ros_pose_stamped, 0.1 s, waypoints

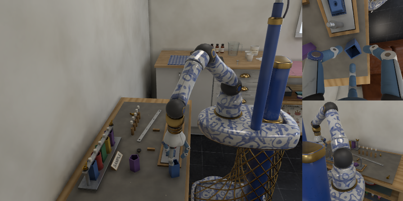R 335 446 991, 2 -7 -100, -78 63 -6, 57, tips 0 -36 146, 32 18 146, -31 18 146. Base. Camera 271 1263 1681, 17 -88 -45, -98 -17 -4
pose: {position: {x: 0.3354, y: 0.4460, z: 0.9914}, orientation: {x: 0.430, y: -0.902, z: 0.035, w: 0.008}}
gripper: {position: 0.0568}
thumb: {thumb_x: 0.0000, thumb_y: -0.0361, thumb_z: 0.1464}
index: {index_x: 0.0318, index_y: 0.0185, index_z: 0.1462}
middle: {middle_x: -0.0314, middle_y: 0.0181, middle_z: 0.1464}
base: {forward: 0.0000, left: 0.0000, turn_left: 0.000}

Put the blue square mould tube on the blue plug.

pose: {position: {x: 0.3358, y: 0.4478, z: 0.9652}, orientation: {x: 0.447, y: -0.894, z: 0.035, w: 0.006}}
gripper: {position: 0.0571}
thumb: {thumb_x: 0.0000, thumb_y: -0.0362, thumb_z: 0.1464}
index: {index_x: 0.0318, index_y: 0.0186, index_z: 0.1462}
middle: {middle_x: -0.0320, middle_y: 0.0181, middle_z: 0.1464}
base: {forward: 0.0000, left: -0.0006, turn_left: 0.001}
